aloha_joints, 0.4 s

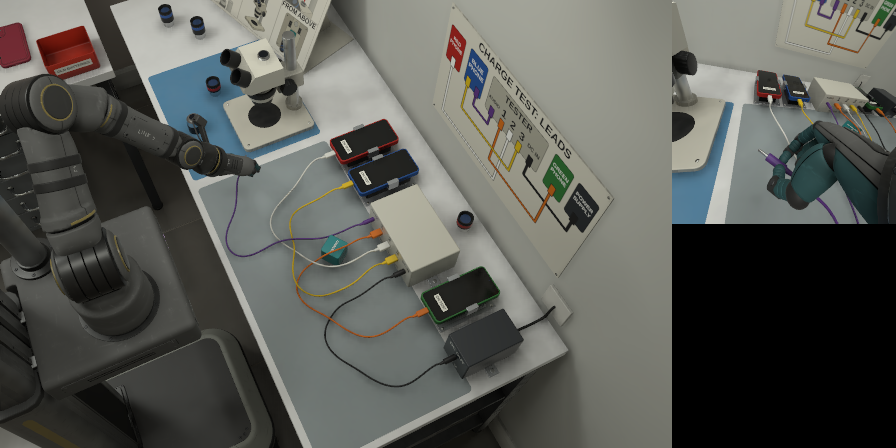R joints -89 41 -45 129 26 -4 74, 391 245 99, 12 43 -90, 83 -54 -15, 0, tips 15 29 90, 16 45 92, 6 38 53. Torso joints 585. Base. Camera 219 -595 1300, 22 45 -87, 90 -43 0
[-1.545, 0.711, -0.784, 2.259, 0.461, -0.065, 1.288, 0.00, 0.015, 0.029, 0.090, 0.016, 0.045, 0.092, 0.006, 0.038, 0.053, 0.585, 0.000, 0.000, 0.000]

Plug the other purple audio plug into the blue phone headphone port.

[-1.439, 0.767, -0.839, 2.179, 0.583, 0.123, 1.398, 0.00, 0.016, 0.036, 0.087, 0.017, 0.039, 0.088, 0.006, 0.037, 0.053, 0.585, 0.000, 0.000, 0.000]
